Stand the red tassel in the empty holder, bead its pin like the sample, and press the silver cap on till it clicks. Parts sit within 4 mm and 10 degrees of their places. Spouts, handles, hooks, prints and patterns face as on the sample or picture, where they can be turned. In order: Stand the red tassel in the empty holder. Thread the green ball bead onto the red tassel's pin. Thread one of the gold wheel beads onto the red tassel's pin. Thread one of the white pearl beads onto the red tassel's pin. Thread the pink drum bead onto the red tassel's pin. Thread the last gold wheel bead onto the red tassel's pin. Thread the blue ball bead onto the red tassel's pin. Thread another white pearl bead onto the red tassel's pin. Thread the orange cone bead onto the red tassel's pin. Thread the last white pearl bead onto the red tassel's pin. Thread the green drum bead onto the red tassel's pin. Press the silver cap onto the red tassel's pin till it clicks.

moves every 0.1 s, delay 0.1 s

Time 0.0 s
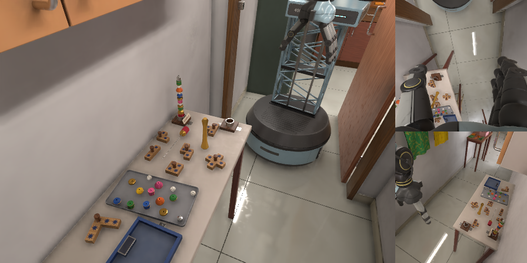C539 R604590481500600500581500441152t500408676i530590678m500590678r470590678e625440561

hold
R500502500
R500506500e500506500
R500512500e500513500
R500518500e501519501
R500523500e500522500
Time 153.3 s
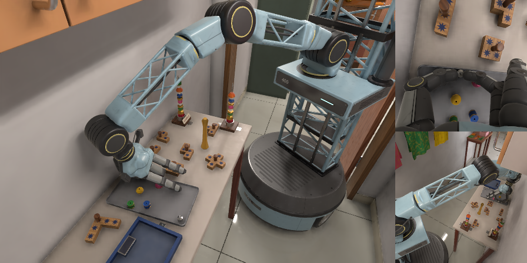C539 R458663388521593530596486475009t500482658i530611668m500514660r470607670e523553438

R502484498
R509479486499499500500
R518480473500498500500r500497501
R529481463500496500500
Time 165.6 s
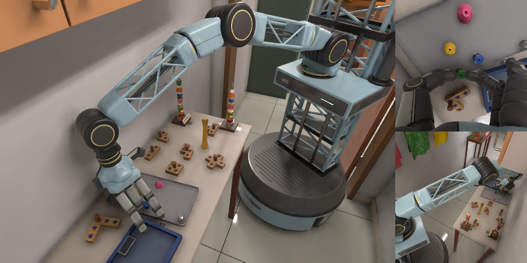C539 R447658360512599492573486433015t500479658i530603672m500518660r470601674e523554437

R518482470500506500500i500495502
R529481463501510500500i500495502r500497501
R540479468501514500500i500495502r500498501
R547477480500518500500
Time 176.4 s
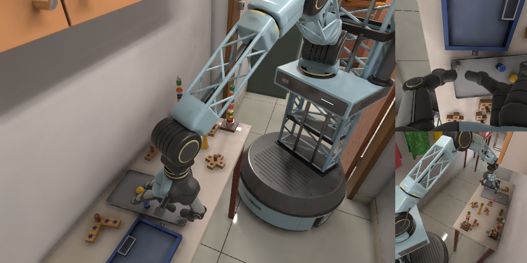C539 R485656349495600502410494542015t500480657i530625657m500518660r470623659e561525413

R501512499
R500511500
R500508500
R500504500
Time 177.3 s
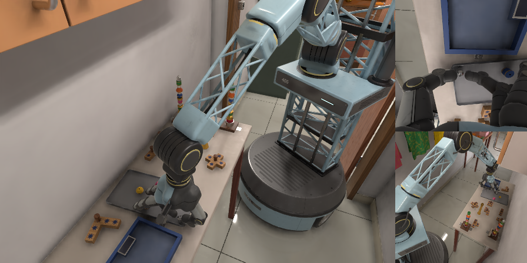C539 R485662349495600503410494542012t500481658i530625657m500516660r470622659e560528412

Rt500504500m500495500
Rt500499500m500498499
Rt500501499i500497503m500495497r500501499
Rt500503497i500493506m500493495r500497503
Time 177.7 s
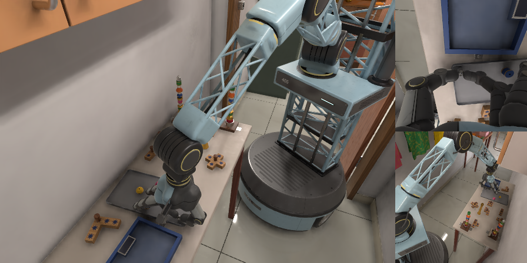C539 R485661349495600502410494542008t500483658i530625657m500514661r470622659e560528412

Rt500504497i500493506m500492495r500493506
Rt500505497i500492506m500492496r500491507
Ri500492506r500491506
Ri500492506r500493505
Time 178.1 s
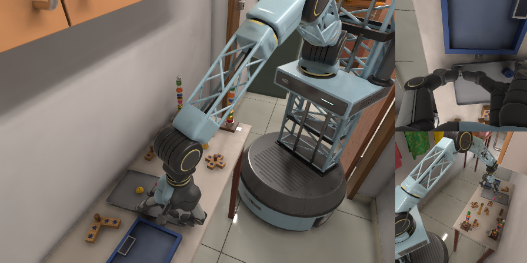C539 R485662349495600503410494542008t500482658i530617663m500513660r470616665e560528412

Ri500492505r500494504
Ri500492505r500493505
R500499500i500492505r500495503
R501492500i500492505r500498501
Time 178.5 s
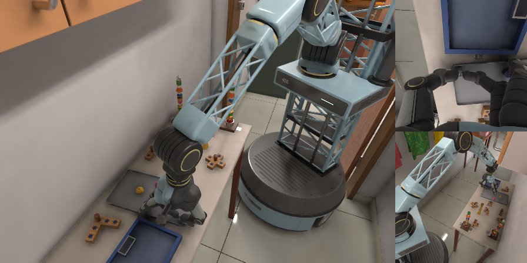C539 R485661349495600503410494542008t500482658i530607670m500513660r470606671e560528412

R501484501i500492504r500502498
R503476507500499500500
R506473516500496499500i500496502
R512472529499494499500i500496502
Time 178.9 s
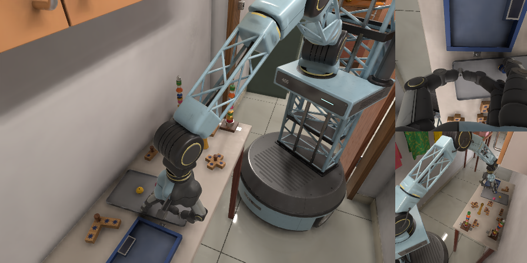C539 R486655350495600503409494541008t500482658i530598675m500513660r470601675e563522415

R517472540499493498500
R521474546500493498500
R521475548500494498500
R522477548
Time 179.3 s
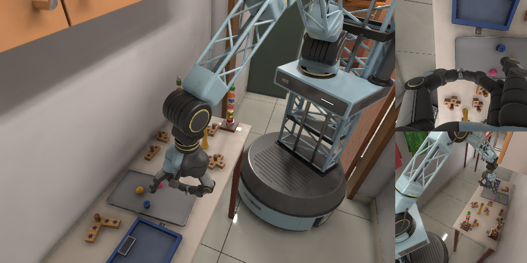C539 R493644366496600501405496532008t500482658i530595676m500513660r470601674e568505428

R521476549500498499500
R521477549
R521478549
R521479549
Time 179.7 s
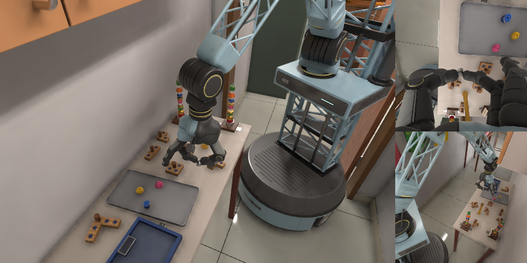C539 R501635386496600500405497530008t500482658i530595676m500513660r470601674e576491443

R520479549
R520479550
R520479550
R521480550
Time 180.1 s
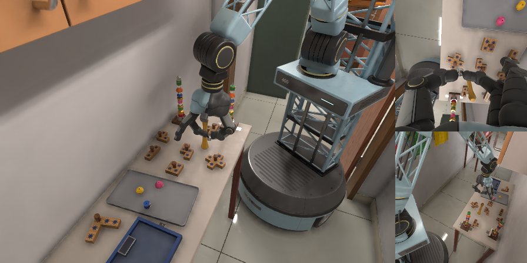C539 R509627403496600500405497530008t500482658i530595676m500513660r470601674e583483454

R520480550
R520480550
R520481550
R520481551
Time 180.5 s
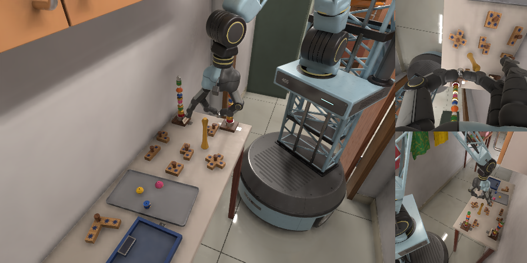C539 R518619426496600500405496530008t500482658i530595676m500513660r470601674e597473472

R520481550
R519482550
R519483549
R517486544
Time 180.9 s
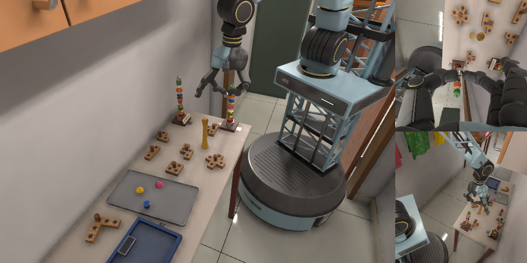C539 R526611446496600500405496530008t500482658i530595676m500513660r470601674e611468487

R514488536
R509492527
R506495519
R504498512
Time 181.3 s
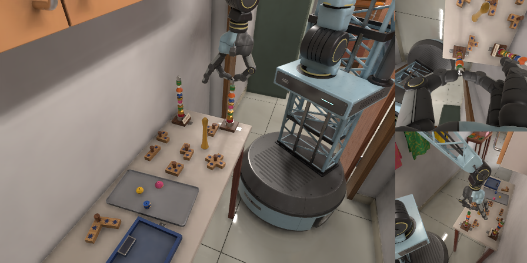C539 R531607460496600500405496530008t500482658i530595676m500513660r470601674e619467495

R502500507
hold
R500500501
hold
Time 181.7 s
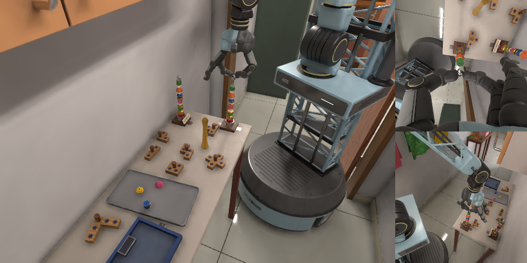C539 R532607462497600501405497530008t500482658i530595676m500513660r470601674e620467496

hold
hold
R499501497
R498502493
R498503492
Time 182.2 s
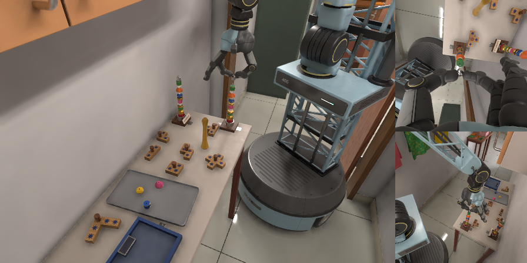C539 R532607462497600501405497530008t500482658i530595676m500513660r470601674e620467496

R498504494
R500504498
R500504500
R501504502
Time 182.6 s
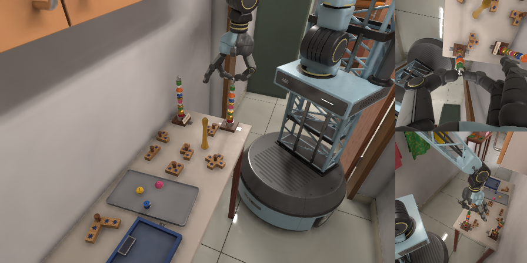C539 R531609460497600501405497530008t500482658i530595676m500513660r470601674e617467494

R501505502
R500505501
R500505500
hold
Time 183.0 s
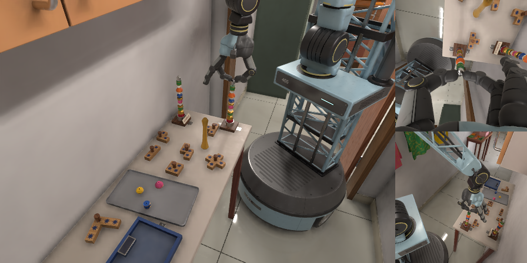C539 R532611460497600501405497530008t500482658i530595676m500513660r470601674e616467493

hold
R500500500
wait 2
R500501500t500509495i500503498m500488494r500508495
R500504500t500513492m500481489
